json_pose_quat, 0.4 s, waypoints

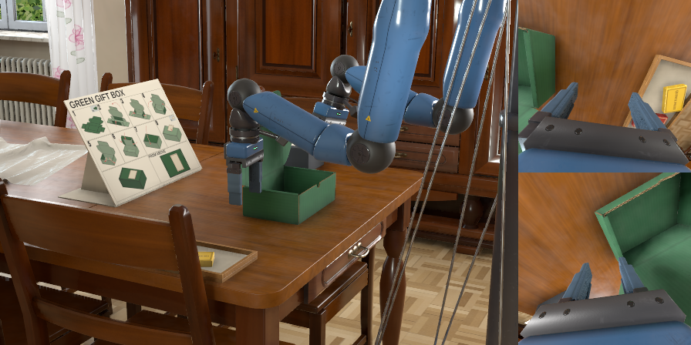R 498 -186 122, 21 21 -96, 11 97 23, 50. L 451 217 106, 0 -1 -100, -17 98 -1, 92. Base. Camera -587 1659 636, 55 -79 -26, -82 -57 0
{"right": {"position": [0.498, -0.186, 0.122], "rotation": [0.099, 0.068, 0.986, 0.111], "gripper": 0.050}, "left": {"position": [0.451, 0.217, 0.106], "rotation": [0.001, 0.087, -0.996, 0.004], "gripper": 0.092}, "base": [0.000, 0.000, 0.000]}

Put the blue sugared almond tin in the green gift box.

{"right": {"position": [0.505, -0.234, 0.134], "rotation": [0.146, 0.223, 0.937, 0.226]}, "left": {"position": [0.537, 0.333, 0.098], "rotation": [0.001, 0.102, -0.995, -0.001]}}
